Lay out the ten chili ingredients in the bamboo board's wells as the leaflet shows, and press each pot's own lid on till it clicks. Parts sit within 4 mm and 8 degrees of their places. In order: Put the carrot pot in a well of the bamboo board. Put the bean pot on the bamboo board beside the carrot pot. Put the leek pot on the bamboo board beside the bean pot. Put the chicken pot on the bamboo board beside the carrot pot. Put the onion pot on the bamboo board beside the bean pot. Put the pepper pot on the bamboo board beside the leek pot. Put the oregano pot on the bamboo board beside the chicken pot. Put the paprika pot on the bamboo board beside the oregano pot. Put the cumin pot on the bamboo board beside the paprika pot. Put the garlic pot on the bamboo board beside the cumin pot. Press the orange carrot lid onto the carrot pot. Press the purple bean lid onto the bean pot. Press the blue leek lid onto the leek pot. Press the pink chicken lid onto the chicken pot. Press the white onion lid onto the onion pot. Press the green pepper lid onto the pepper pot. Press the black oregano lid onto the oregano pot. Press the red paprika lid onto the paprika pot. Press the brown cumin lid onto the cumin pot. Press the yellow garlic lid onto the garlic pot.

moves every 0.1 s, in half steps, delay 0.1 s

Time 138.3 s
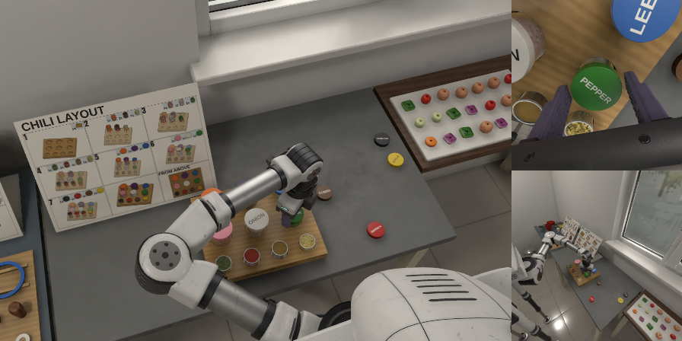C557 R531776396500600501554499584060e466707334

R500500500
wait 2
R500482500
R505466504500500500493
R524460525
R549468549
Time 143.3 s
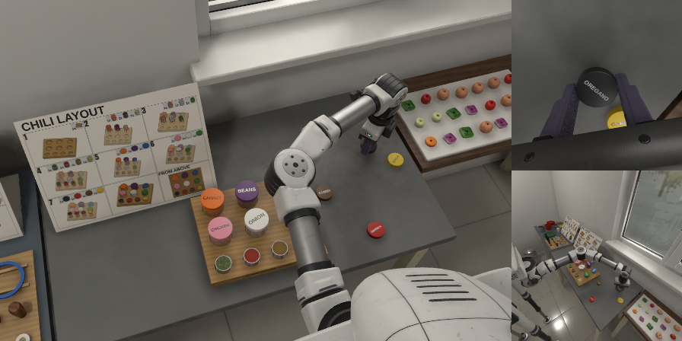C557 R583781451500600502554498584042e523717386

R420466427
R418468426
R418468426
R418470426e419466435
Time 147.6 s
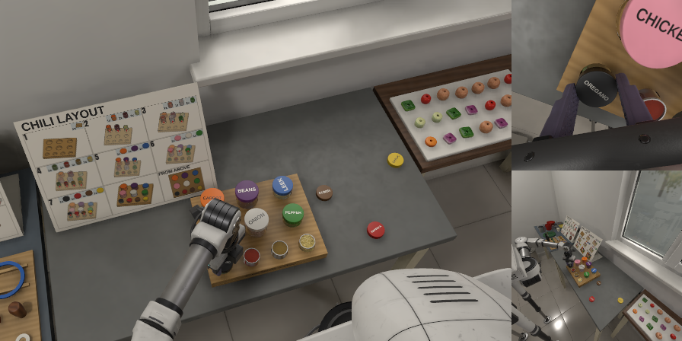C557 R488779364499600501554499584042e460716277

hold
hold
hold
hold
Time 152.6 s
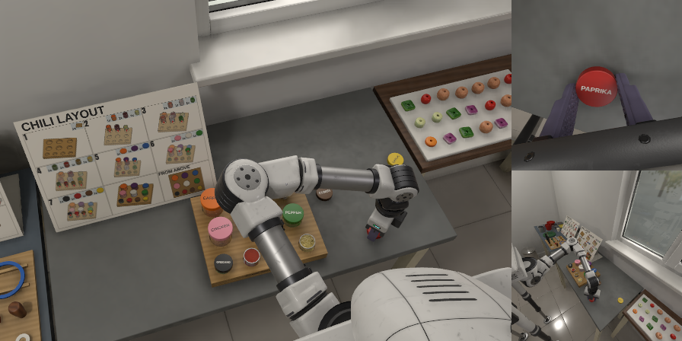C557 R585789392500600501554500584043e499709374

R449454487
R422448480
R402450474
R397458472
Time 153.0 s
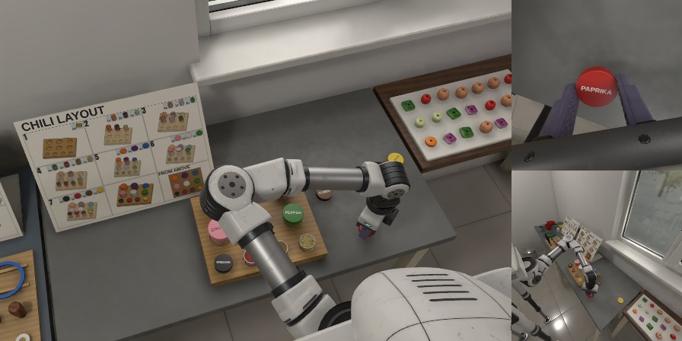C557 R575781390500600501554499584043e490704366

R395464471
R393468470
R391470469
R391472469
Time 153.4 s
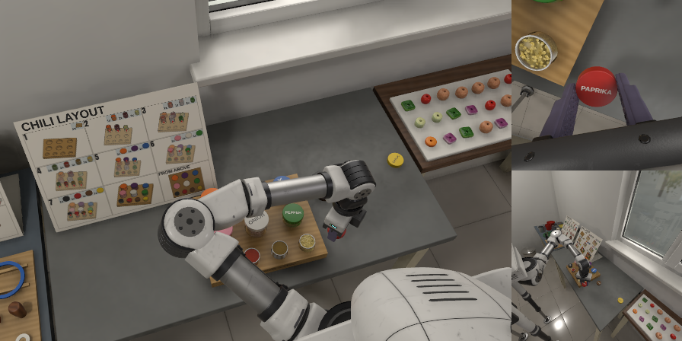C557 R554773384500600501554499584043e473701345

R391476469
R391480469
R391484471
R391488471
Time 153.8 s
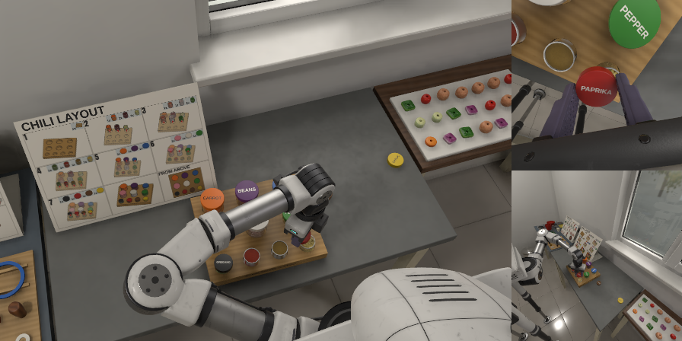C557 R531768377500600501554499584043e462702319

R391496471
R397506472
R422516478
R453524487500500500500
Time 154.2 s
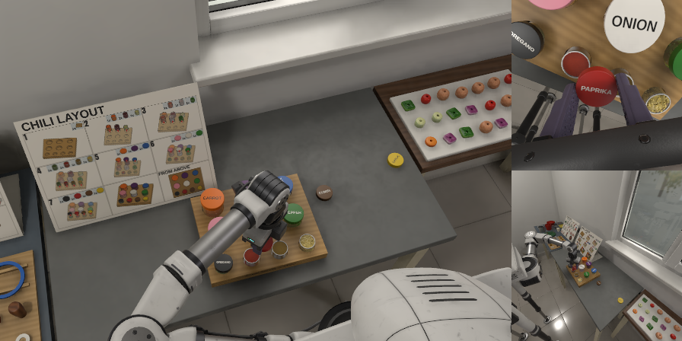C557 R509767371500600501554499584043e459707296

R480518496
hold
hold
hold
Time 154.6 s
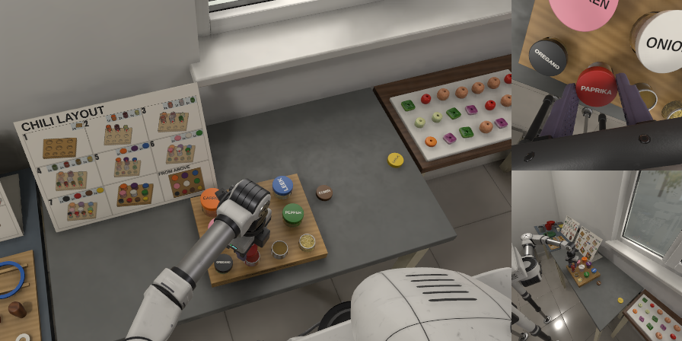C557 R503770370500600501554499584043e459710290

R510510496
R518520493
R515528495
R505528498
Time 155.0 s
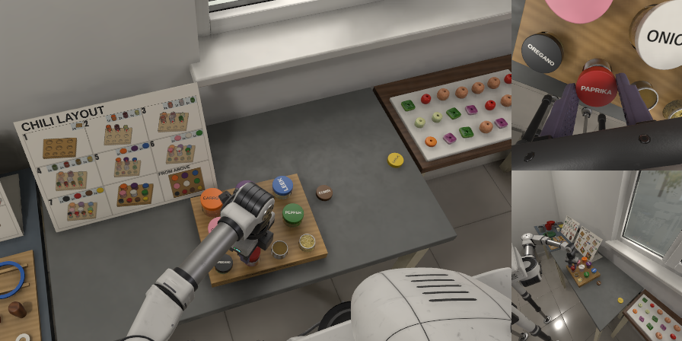C557 R505773369500600501554499584043e459710291

R501526498
R500522500
R500518500
R500516500
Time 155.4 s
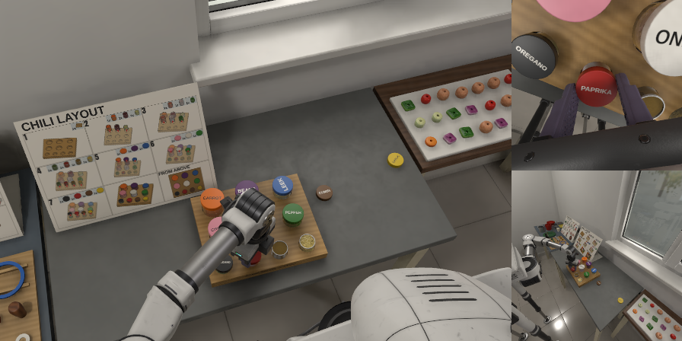C557 R505778369500600501554499584043e458713291

R500514500
R500518500
hold
hold
R500510500
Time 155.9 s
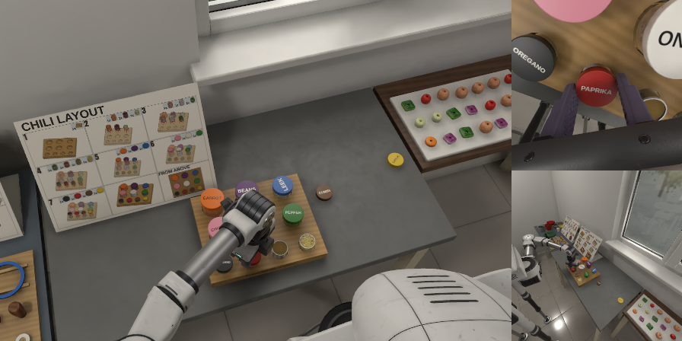C557 R505779369499600501554499584043e458713292

R500504500498500499514
R500502500498500499509
hold
hold
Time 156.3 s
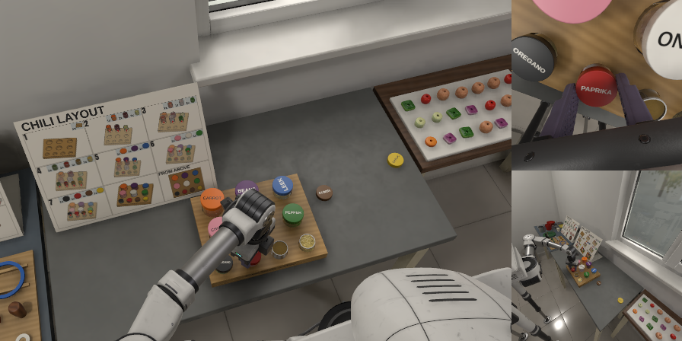C557 R505779369500600500554500584044e458713292

hold
hold
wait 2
R500482500
R502460501
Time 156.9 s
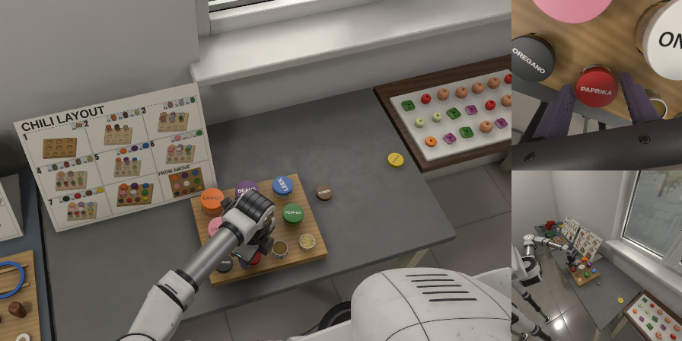C557 R505779369500600500554500584052e458713292

R511436511
R522424525
R542436548
R562458568
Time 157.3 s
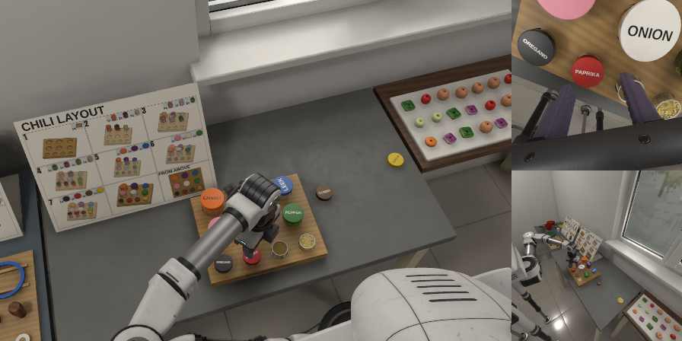C557 R508765372500600501554500584052e459707294

R577482580500500500500
R580496582
R579508581
R579516581
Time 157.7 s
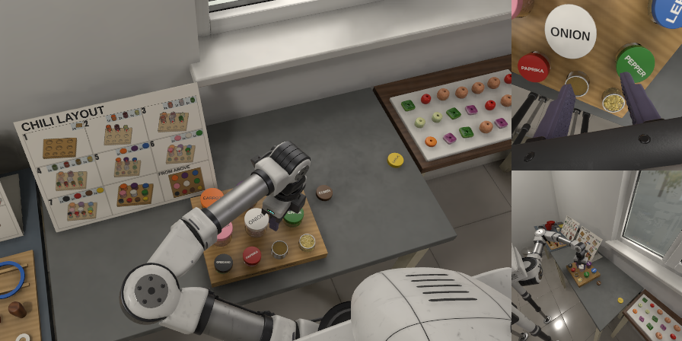C557 R524762388500600500554500584052e462702318

R576524582
R575530580
R574540577
R572548576
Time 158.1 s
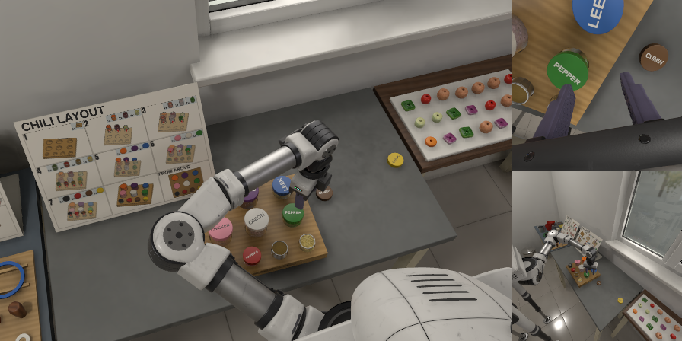C557 R540767404500600500554500584052e471702342

R564562569
R553570559
R536564539
R518550519
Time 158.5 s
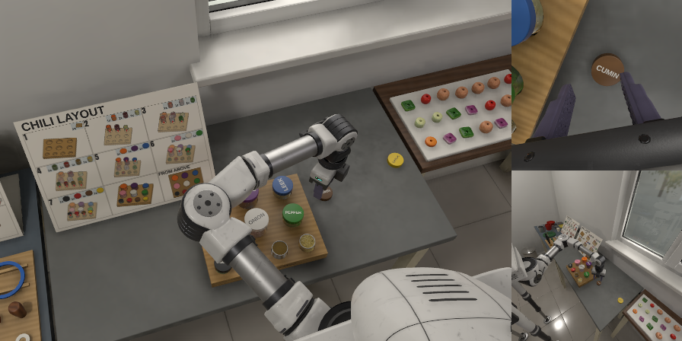C557 R552780418500600500554500584052e482708359

R504528506
hold
hold
hold
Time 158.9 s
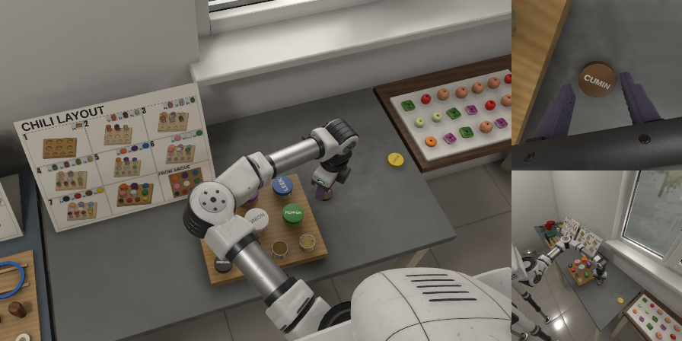C557 R553785419500600500554500584052e484712363

R503510499
R503520499
R503524499
R500520500
R500514500
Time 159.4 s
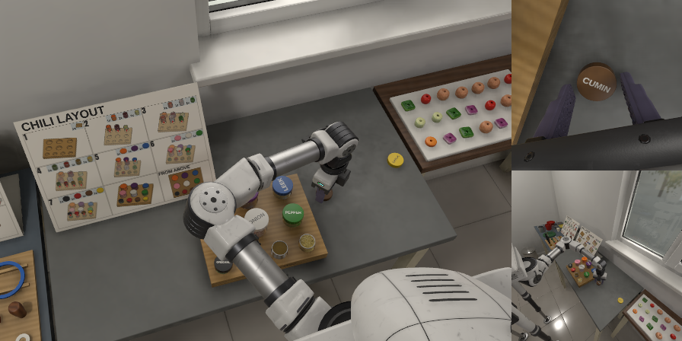C557 R554788419500600500554500584052e484713363

hold
hold
R497500501500500500481
hold
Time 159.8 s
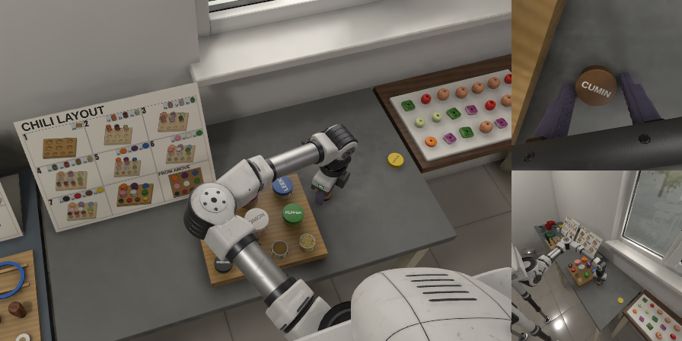C557 R554790419500600500554500584052e484714363

R500500500
hold
hold
hold
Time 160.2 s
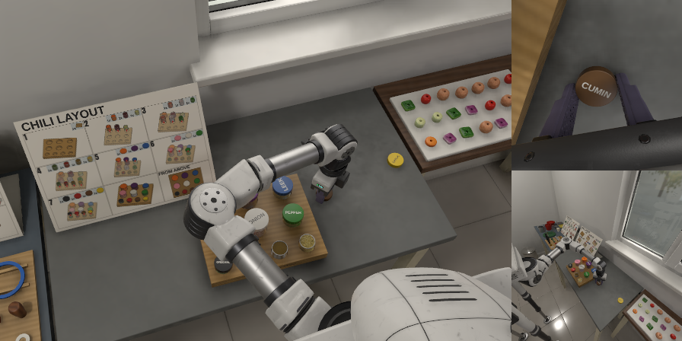C557 R554790419500600500554500584043e484714363

hold
hold
R498482499
R494460493
R484432480
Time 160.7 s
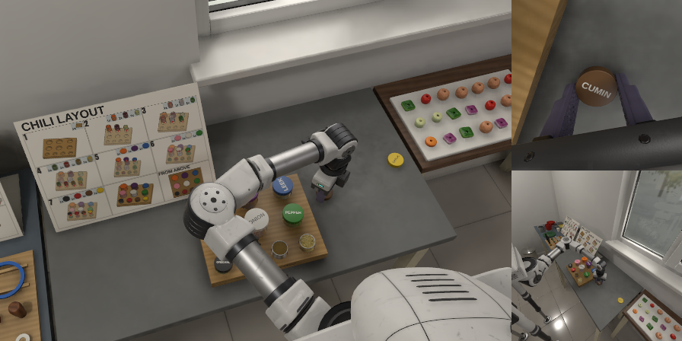C557 R553787419500600500554500584043e484714363

R473418462
R455420442
R444436426
R437456417
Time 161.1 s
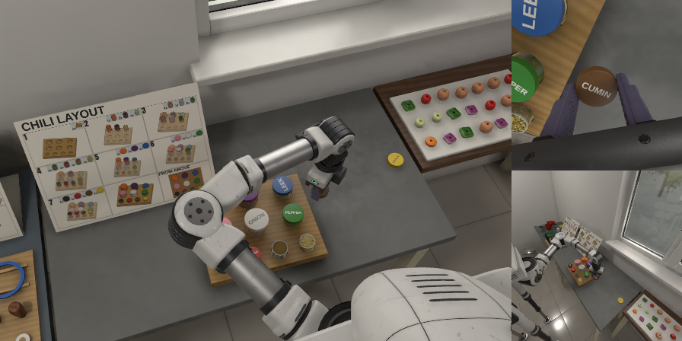C557 R547772410500600501554499584043e478705354

R433470411
R431482408
R429492407
R430504409
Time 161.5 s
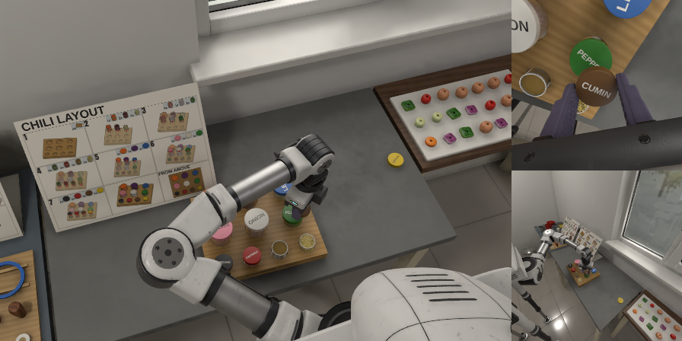C557 R533766392500600501554499584043e467701333

R435514414
R452522434
R470524459
R486518481
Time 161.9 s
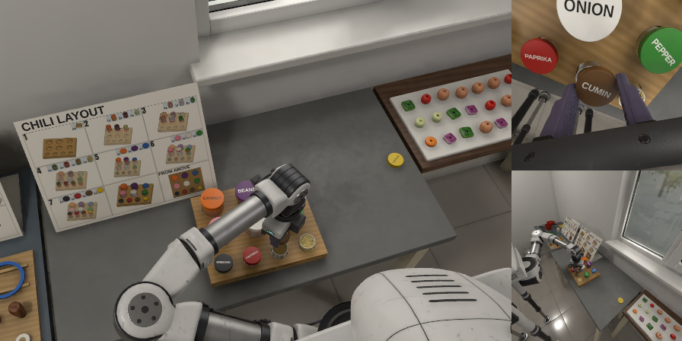C557 R521769376500600501554499584043e460704311

hold
hold
hold
R508510497
R514520493
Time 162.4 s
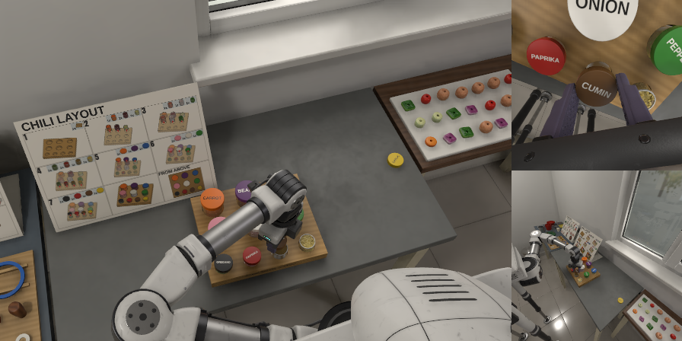C557 R520770375500600500554500584043e460705308

R512526492
R504528495
R500526500
R500522500
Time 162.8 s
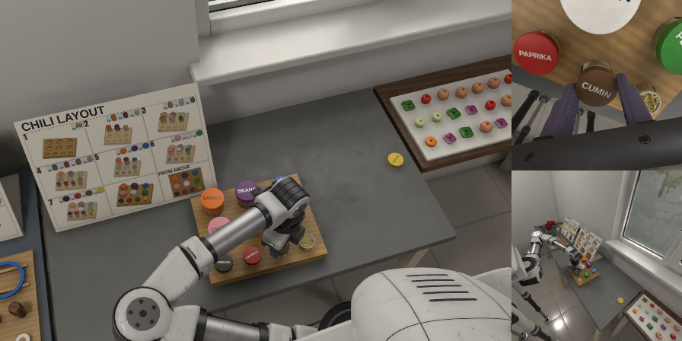C557 R522776374500600500554500584043e459707309

R500518500
R500516500
R500514500
R500518500
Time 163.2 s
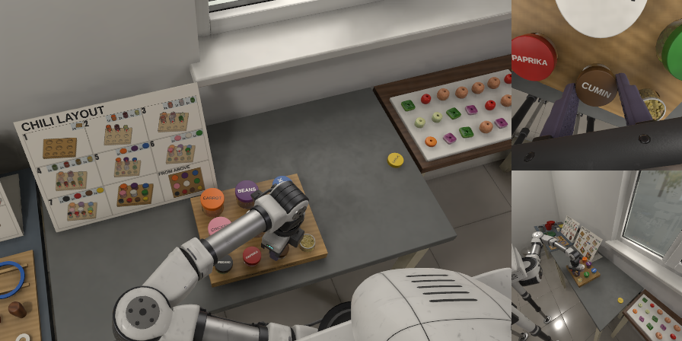C557 R522779374500600501554500584043e459708310

hold
R500516500
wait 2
R500508500
R500502500500500500514
R500500500500500500509
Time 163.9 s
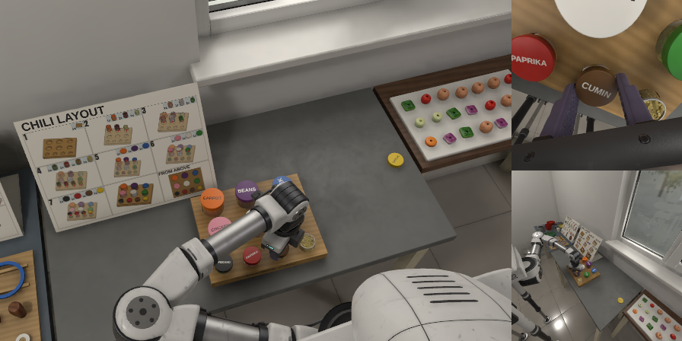C557 R522779374500600501554500584043e459708310

hold
hold
hold
R500500500
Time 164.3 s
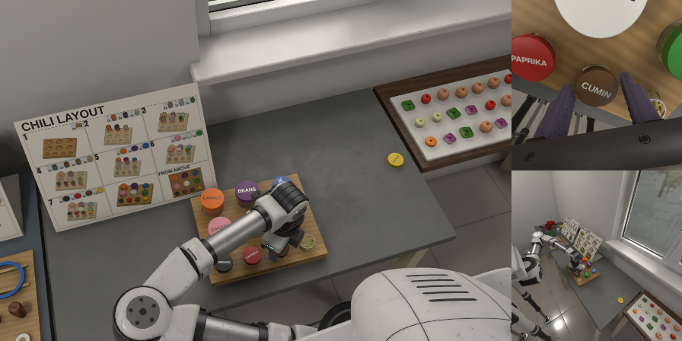C557 R522779374500600501554500584052e459708310

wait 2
R500484500
R503466503500500500503
R520452519
R541450537
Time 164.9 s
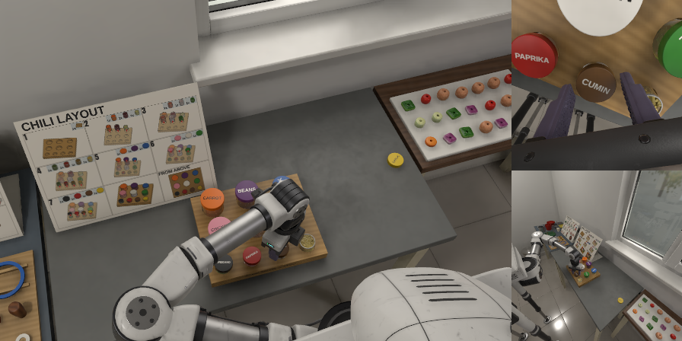C557 R522776374500600501554499584052e459707309

R564462555
R576478567500500500503
R582490572
R582498574
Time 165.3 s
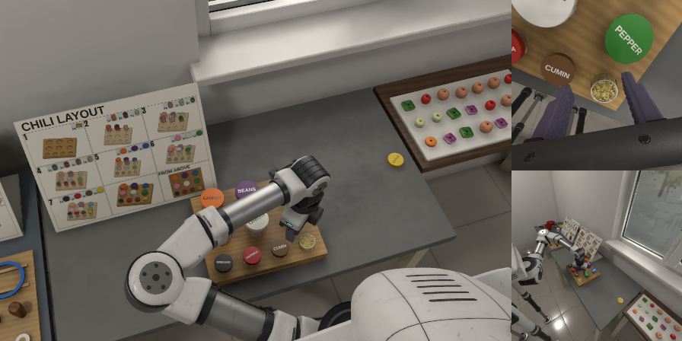C557 R534768384499600501554500584055e464702326

R582504572
R582508572
R582512572
R582514574
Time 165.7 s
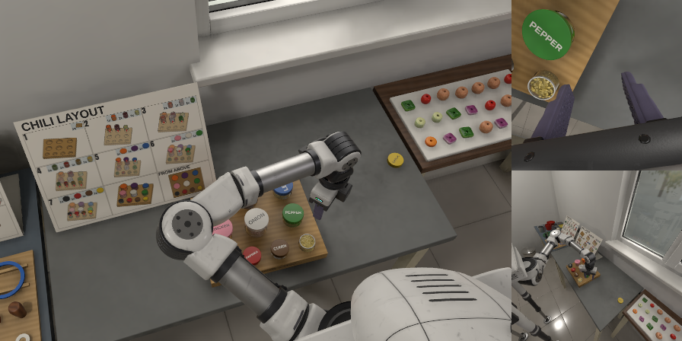C557 R551768399499600500554500584055e476701349

R582514574
R581516571
R581518571
R581520571
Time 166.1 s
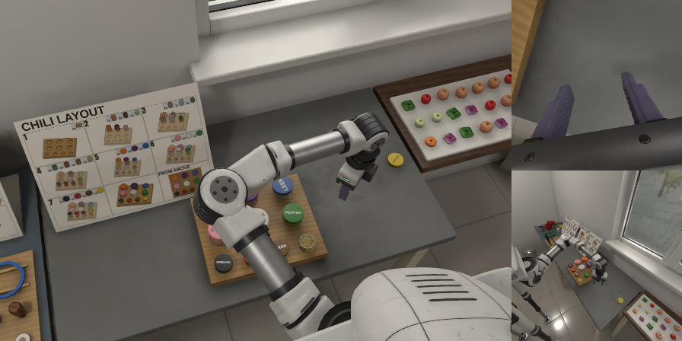C557 R568771414499600500554500584055e491703367

R580522573
R580524573
R581526571
R579528570
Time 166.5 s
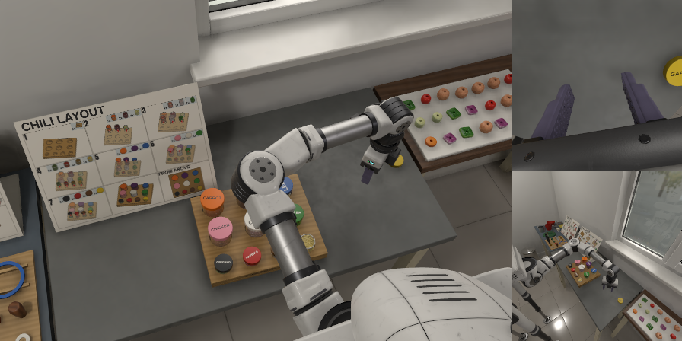C557 R584775428499600500554500584055e509708379

R577530570
R572534565
R555532549
R532526531
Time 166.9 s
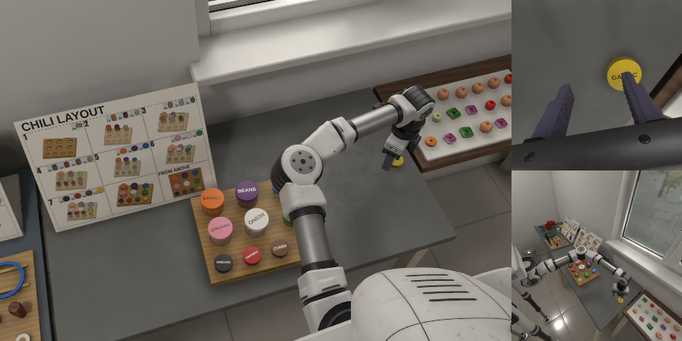C557 R601781442500600500554500584055e529715387

R513514516
hold
hold
hold
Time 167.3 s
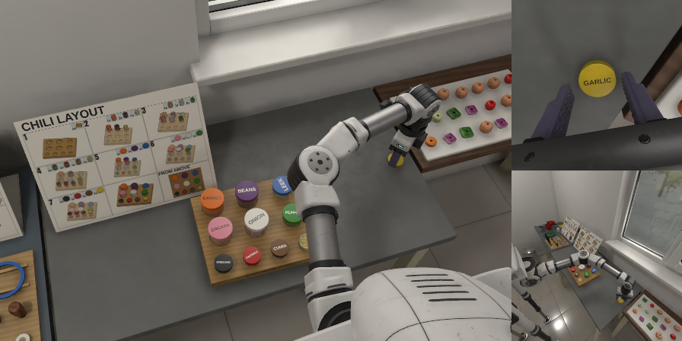C557 R605785446500600500554500584055e536717389

R500512500
R502522501
R503524499
R500518500
